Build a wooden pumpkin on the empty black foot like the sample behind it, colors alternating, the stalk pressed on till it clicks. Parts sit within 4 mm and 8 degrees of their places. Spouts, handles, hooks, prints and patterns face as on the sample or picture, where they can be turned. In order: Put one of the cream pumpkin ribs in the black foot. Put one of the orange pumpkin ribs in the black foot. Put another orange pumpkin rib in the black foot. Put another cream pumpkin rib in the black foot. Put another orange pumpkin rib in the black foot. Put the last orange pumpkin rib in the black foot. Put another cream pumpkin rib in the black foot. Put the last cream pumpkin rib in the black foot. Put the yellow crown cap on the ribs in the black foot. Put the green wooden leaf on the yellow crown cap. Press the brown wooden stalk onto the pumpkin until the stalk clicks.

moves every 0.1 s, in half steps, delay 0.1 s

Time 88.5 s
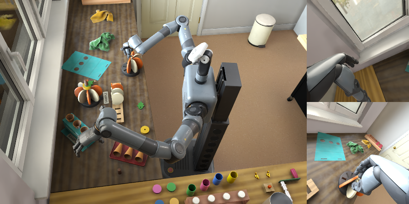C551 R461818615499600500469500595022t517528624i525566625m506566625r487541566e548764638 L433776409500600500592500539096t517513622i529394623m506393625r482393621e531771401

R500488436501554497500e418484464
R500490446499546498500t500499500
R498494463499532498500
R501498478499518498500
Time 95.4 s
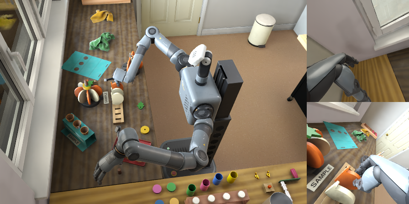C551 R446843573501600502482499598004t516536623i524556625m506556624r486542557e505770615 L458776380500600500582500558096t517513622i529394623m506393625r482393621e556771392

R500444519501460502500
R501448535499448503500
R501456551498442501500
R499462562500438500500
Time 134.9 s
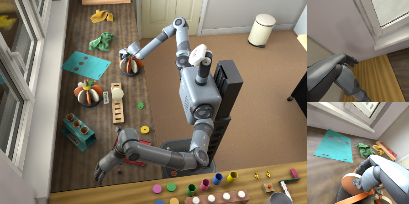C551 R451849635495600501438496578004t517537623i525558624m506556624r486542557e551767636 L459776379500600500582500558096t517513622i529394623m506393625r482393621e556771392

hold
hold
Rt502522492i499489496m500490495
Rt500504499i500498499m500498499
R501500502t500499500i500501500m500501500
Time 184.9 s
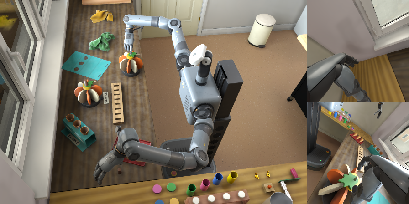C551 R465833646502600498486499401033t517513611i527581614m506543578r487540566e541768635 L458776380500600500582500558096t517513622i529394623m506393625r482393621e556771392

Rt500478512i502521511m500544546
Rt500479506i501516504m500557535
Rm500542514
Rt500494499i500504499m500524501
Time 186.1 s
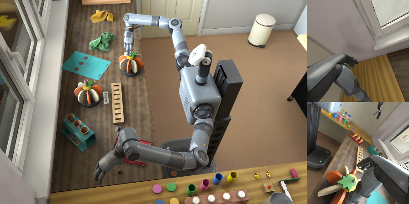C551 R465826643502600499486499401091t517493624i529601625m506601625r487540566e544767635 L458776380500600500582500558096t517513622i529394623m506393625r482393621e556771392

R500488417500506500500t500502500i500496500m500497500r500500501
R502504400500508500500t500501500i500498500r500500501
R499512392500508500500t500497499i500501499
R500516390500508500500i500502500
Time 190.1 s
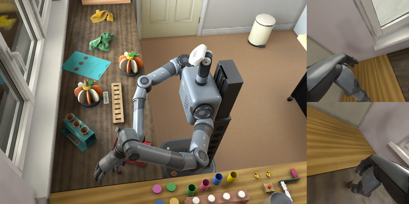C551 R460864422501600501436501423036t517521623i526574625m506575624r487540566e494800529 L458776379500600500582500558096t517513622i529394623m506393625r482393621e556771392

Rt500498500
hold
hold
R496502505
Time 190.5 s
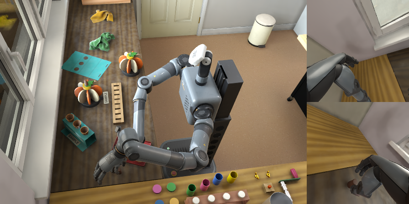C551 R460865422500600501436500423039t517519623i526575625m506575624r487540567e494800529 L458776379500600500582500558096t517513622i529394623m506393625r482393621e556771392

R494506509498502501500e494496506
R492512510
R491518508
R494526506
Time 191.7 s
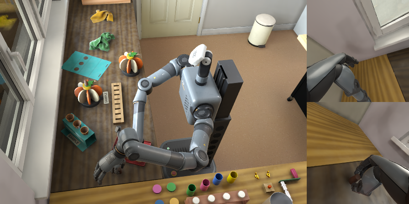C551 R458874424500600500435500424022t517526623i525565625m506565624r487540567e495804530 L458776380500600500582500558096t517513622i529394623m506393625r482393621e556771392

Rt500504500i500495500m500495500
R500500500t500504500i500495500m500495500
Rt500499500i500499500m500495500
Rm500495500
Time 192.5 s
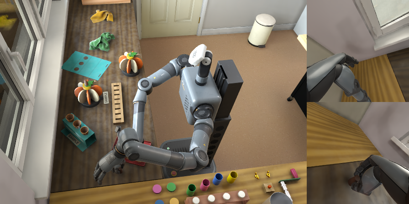C551 R458874424500600500435500424013t517528624i525561625m506553625r487540567e495804529 L458776379500600500582500558096t517513622i529394623m506393625r482393621e556771392

Rt502521494i499490497m500494496
Rt503522492i499487495m500493495r500500497
Rt503523491i499484494m500492496r500500497
Rt503523491i499482493r500500497
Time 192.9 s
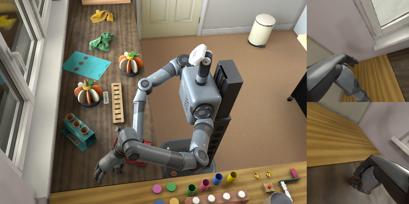C551 R458873424500600500435500424006t516533622i525563625m506549621r487540563e495804530 L458776380500600500582500558096t517513622i529394623m506393625r482393621e556771392

R500500500t504524491i498479492m500496499r500500497
Rt504525491i498478492r500500497
R500498500t504526489i498477491
R500492500t505527489i498476491m500497499r500501498
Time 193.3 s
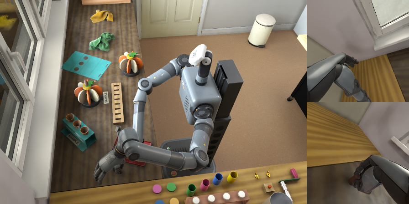C551 R458873424500600500435500424004t516534622i525564626m506547621r487540559e495804530 L459776380500600500582500558096t517513622i529394623m506393625r482393621e556771392

R500480500t505528488i498474490m500496499r500501498
R500456500t505529487i498472489m500495498
R501434502t506530486i498471488r500501499
R502418511t506531486e480452522
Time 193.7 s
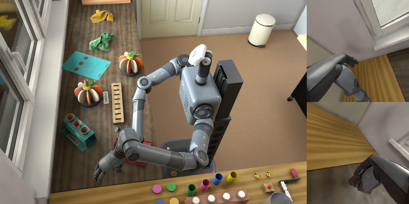C551 R458862425500600500435499424003t516535622i525564626m506545621r487542557e493800531 L458776379500600500582500558096t517513622i529394623m506393625r482393621e556771392

R501414525500498500500t506532485i498470487r500502499e474446535
R500428554500496500500t507533484m500496498e466458563
R500450583500494500500i497469486e464468593
R501466603500492500500e467474610
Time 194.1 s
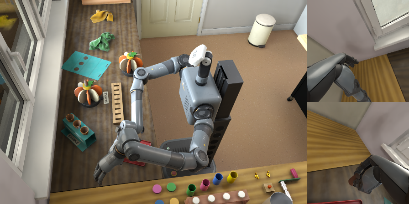C551 R459849435499600499437499422003t516535622i525564626m506545621r486543556e486790545 L459776379500600500582500558096t517513622i529394623m506393625r482393621e556771392

R500474613500492500500e475478619
R502480617502492499500m500497499e487480616
R503480616502490499500e498480619
R503480616502490499500e509482617
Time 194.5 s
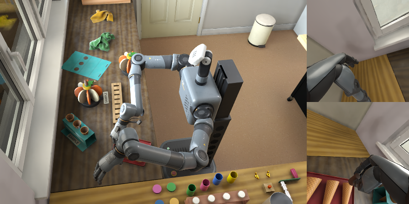C551 R459844460499600499442499418002t516535622i525564626m506545621r486543556e483785571 L458776380500600500582500558096t517513622i529394623m506393625r482393621e556771391

R502480617502492499500e519480611
R502480617502492499500m500498499e530474609
R502482617502492499500e539476605
R501482615502492499500e549476601
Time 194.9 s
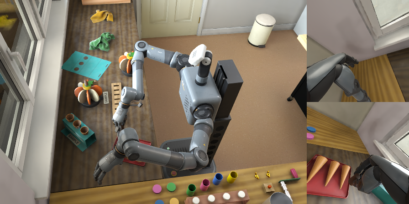C551 R460838489499600499448499415002t516535622i525564626m506545621r486543556e489781596 L458776380500600500582500558096t517513622i529394623m506393625r482393621e556771392

R501484615502492499500i497468485m500499500e560472600
R502486617503492501500e569470592
R502486617503492501500e576472585
R502486617502492499500e582474576
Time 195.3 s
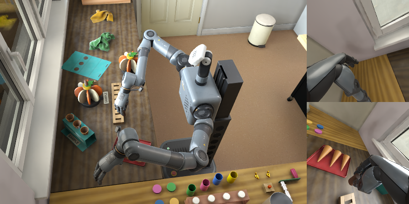C551 R461835511499600500452499412002t516535622i525564626m506545622r486543556e504775616 L458776380500600500582500558096t517513622i529394623m506393625r482393621e556771392

R500486618502492499500e587474568
R500486618502492499500e590476557
R502486617502490499500t508533484m500500501e591476547
R499484616502490499500
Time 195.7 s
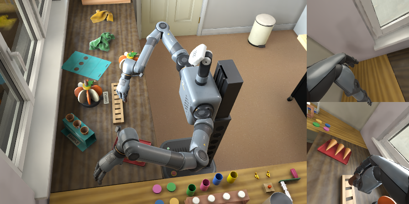C551 R462832537499600500458500409003t516535623i525564626m506545622r486543556e524769629 L459776380500600500582500558096t517513622i529394623m506393625r482393621e556771392

R499484616502492499500
R500486618502492499500
R500484618500492500500
R498484619500492500500
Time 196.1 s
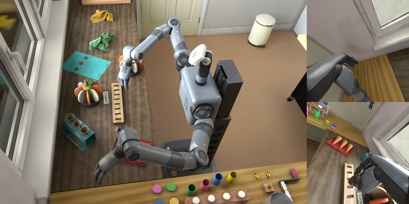C551 R462828562499600499464499407002t516535623i525564626m506545622r486543556e542766634 L458776380500600500582500558096t517513622i529394623m506393625r482393621e556771392

R500486618502492499500
R500488618502492499500i497467484m500501500
R498488619502492499500
R499488620502492499500
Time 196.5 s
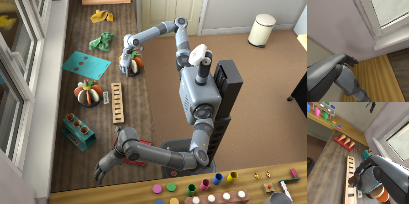C551 R463825588499600500470500405003t516535623i525564626m506545622r486543556e551765635 L458776380500600500582500558096t517513622i529394623m506393625r482393621e556771392

R499490620502492499500
R500492618502492499500m500502501
R500492618500492500500
R500490618500494500500
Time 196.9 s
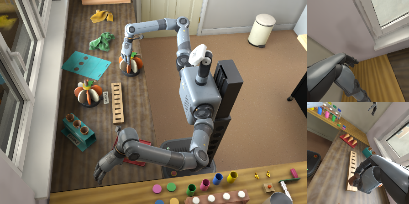C551 R463823617500600499476499403003t516535623i525564626m506545622r486543556e553765635 L458776380500600500582500558096t517513622i529394623m506393625r482393621e556771392

R502492617502494499500
R500496610503492501500
R500500602503492501500
R500514575
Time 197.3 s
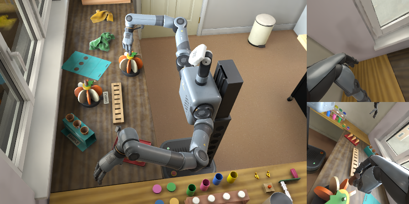C551 R464821638499600500481499402003t516535622i525564626m506545622r486543556e547766635 L459776380500600500582500558096t517513622i529394623m506393625r482393621e556771392

R501524547502498499500t508533484i497466484m500503502
R499524522
R499518506
hold
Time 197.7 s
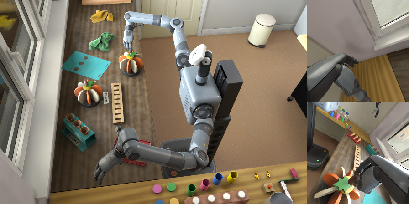C551 R464826644500600500482500402003t516535622i525564626m506546622r486543556e544767635 L458776380500600500582500558096t517513622i529394623m506393625r482393621e556771392

hold
R500500500
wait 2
R500500500497500499500
R498500501493498497500
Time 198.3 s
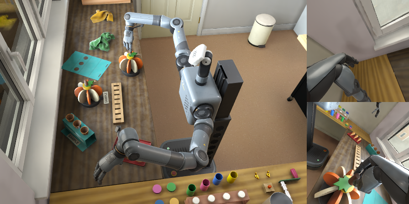C551 R464826644500600500482500402003t516535622i525564626m506546622r486543556e544767635 L458776380500600500582500558096t517513622i529394623m506393625r482393621e556771392

R495502503490498492500
R494502501486500490500
R494502501489500493500
R496500500494500494500
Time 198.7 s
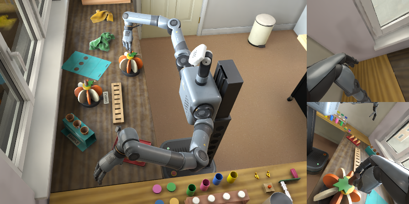C551 R463827644505600492483493402003t516535622i525564626m506546622r486543556e537769634 L458776380500600500582500558096t517513622i529394623m506393625r482393621e556771392

Rt509532484i497467484
hold
hold
R501500502498500501500t508530486i497467485m500503502
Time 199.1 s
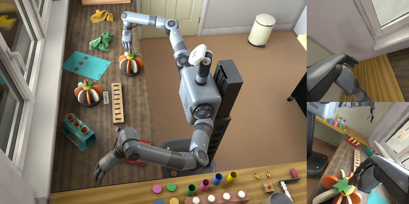C551 R463827644507599490482492402003t517535623i525564626m506546623r486543556e536770634 L459776380500600500582500558096t517513622i529394623m506393625r482393621e556771392

Rt507523491i498472488m500504502
Rt507522491
Rm500502501
R499502498t505523491
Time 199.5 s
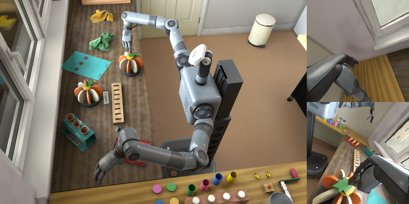C551 R463827644507599489482491402005t519534623i525564626m506549624r486543556e536770634 L458776380500600500582500558096t517513622i529394623m506393625r482393621e556771392

R499506498
R500510500
R500512500
R500510500
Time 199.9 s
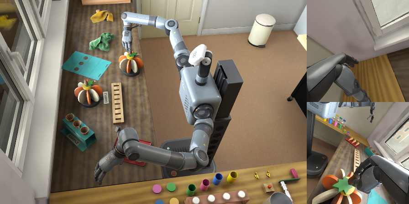C551 R463828644507599490482491402006t519534623i525564626m506549624r486543556e536770634 L458776380500600500582500558096t517513622i529394623m506393625r482393621e556771392

R500510500
R501510502
R501512502
R500512500
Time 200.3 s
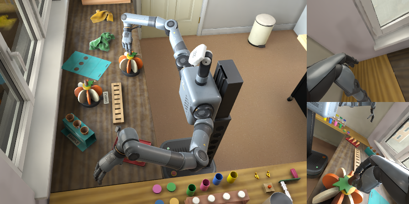C551 R463831644507599489483491402006t519534623i525564626m506549624r486543556e535770634 L458776380500600500582500558096t517513622i529394623m506393625r482393621e556771392

R500510500
R500512500t504525490i498472488
R500518500t504528488i498470487m500498499
R500520500t505531485i497468485m500497498
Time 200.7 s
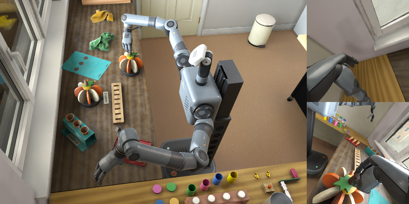C551 R463832644506599489482491402005t518534623i525564626m506548624r486543556e535771634 L459776379500600500582500558096t517513622i529394623m506393625r482393621e556771392

R498500501t506533485m500496498
Rt504534484i498474490m500487491
Rt504534483
hold
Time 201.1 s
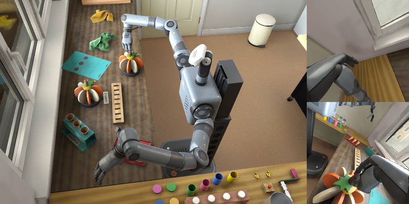C551 R463832645507599489482491402001t517536623i525565627m506541619r486543556e535771634 L459776380500600500582500558096t517513622i529394623m506393625r482393621e556771392

Rt505533484i498472489m500495496
hold
Rt503521492i499482495m500497498
R499500498t500504499i500497500m500499500
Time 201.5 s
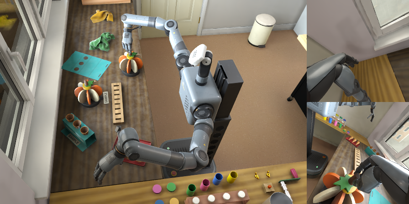C551 R463832645507599489482491402001t517535623i525565627m506541619r486543556e535771634 L459776380500600500582500558096t517513622i529394623m506393625r482393621e556771392

Rt500499500i500501500m500501500
R499500498t500499500i500501500m500502500
Rt500499499i500502499
Rt500499499i500502499m500503500
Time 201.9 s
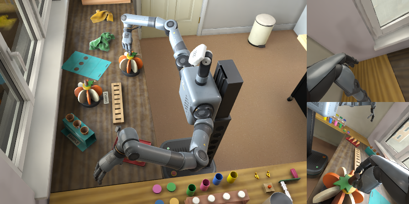C551 R463832644507599489483491402006t517532623i525567627m506543619r486543556e535771634 L458776380500600500582500558096t517513622i529394623m506393625r482393621e556771392

Rt500494500i500504499m500513502r500499503
Rt500487500i501507499m500519503r500499505
Rt500486501i501507499m500522504r500499505
R501498502t500493501i500503499m500520503r500499505
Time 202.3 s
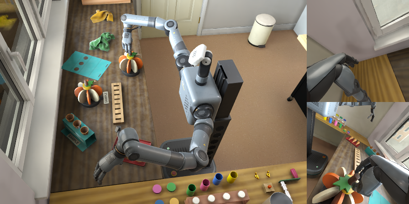C551 R463832644507599489483491402030t517521623i526573625m506562623r487542561e535771634 L459776380500600500582500558096t517513622i529394623m506393625r482393621e556771392

R501490502t500499501m500512502r500499505
R502478499m500505501r500499504
R506460494t500501500r500499503
R511444491
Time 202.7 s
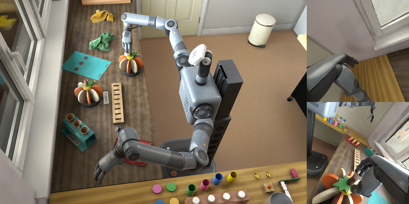C551 R463827644507599489482491402037t517520624i526574625m506573625r487541566e537770634 L458776380500600500582500558096t517513622i529394623m506393625r482393621e556771392

R524434482
R535428473
R542430469
R542434469
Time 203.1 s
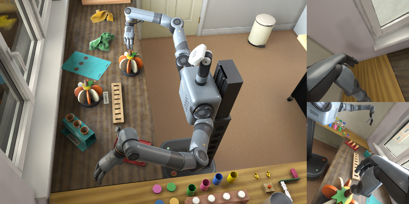C551 R470812639506599490482491402037t517520624i526574625m506573625r487540567e547766635 L458776380500600500582500558096t517513622i529394623m506393625r482393621e556771392

R532450475
R518470484499498498500
R507488493
hold
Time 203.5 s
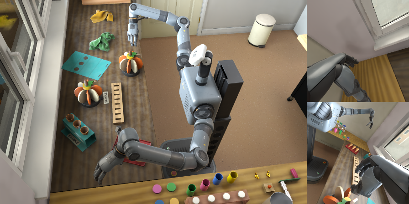C551 R475804635507599490483491402037t517520624i526574625m506573625r487540567e553764635 L459776380500600500582500558096t517513622i529394623m506393625r482393621e556771392

R500500500500500500500
hold
R501500502
R500508504502496503500
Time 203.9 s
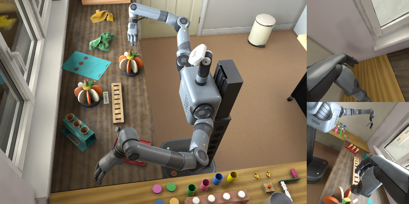C551 R475804635507599490483491402037t517520624i526574625m506573625r487540567e553764635 L459776380500600500582500558096t517513622i529394623m506393625r482393621e556771392

R503520508503488505500t500498500i500501500m500502500
R505534516505480511500
R507546522504472518500t500498500i500502500m500502500
R508552524505466520500t500498500i500502500m500502500
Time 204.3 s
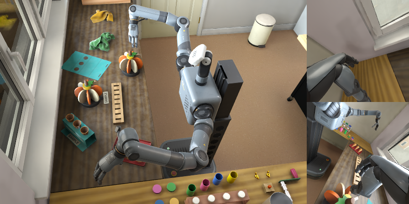C551 R475811638500600493498493400040t517519624i526575625m506575625r487540567e553764635 L458776380500600500582500558096t517513622i529394623m506393625r482393621e556771392

R507554526504466521500t500498500i500502500
R507558526503466520500t500497500i500503500m500503500
R507558526503466520500i500502500m500502500
R507556522501472516500t500498500i500502500m500502500
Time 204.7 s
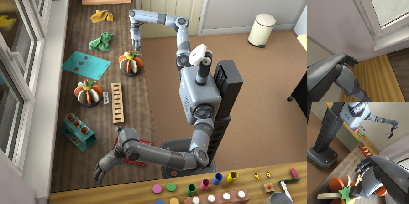C551 R477825644485599492528497404046t517516624i526578625m506578625r487540567e552765635 L458776380500600500582500558096t517513622i529394623m506393625r482393621e556771392

R505552516500482512500
R503550508500490507500
R501546502
R500538500
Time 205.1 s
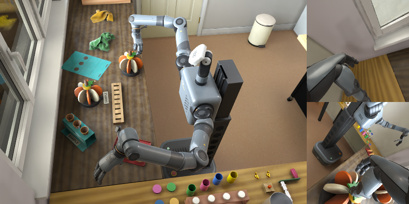C551 R477836646481598491535498406047t517515624i526579625m506579625r487540567e550766635 L458776380500600500582500558096t517513622i529394623m506393625r482393621e556771392

R500530500
R500520500
R500510500
R500504500
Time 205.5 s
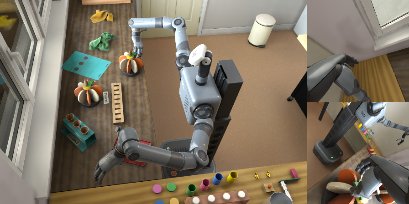C551 R477840646481598491535498406047t517515624i526579625m506579625r487540567e548767635 L458776380500600500582500558096t517513622i529394623m506393625r482393621e556771392

hold
hold
R501500497
R501500494
R501500494
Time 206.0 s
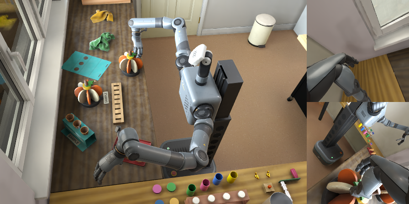C551 R477840646481598491535498406047t517515624i526579625m506579625r487540567e548767636 L458776380500600500582500558096t517513622i529394623m506393625r482393621e556771392

R503500493
R502500492
R502498492
R503498493
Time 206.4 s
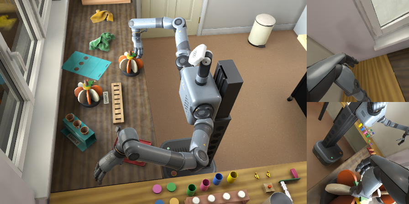C551 R478840644481598491535498406047t517515624i526579625m506579625r487540567e550766635 L458776380500600500582500558096t517513622i529394623m506393625r482393621e556771392

R502500496
R501500497
hold
hold
